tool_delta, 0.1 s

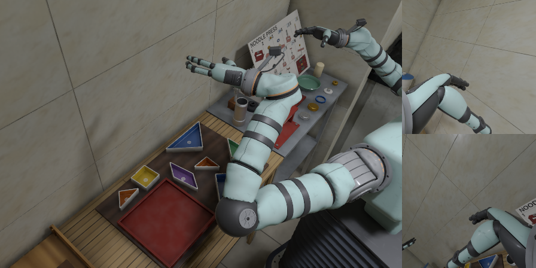R 385 582 994, -70 -6 -71, -71 -1 71, 81, tips 13 -10 103, 18 89 104, 3 90 105. L 37 480 701, -45 22 87, 89 22 40, 81, tips 13 10 103, 18 -89 104, 3 -89 105. Base. Camera 1015, 3 73 68, 100 -4 0

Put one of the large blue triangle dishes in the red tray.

R500501500500500500500 L499501502498499500500t500496501i500504501m500504500 B500500500
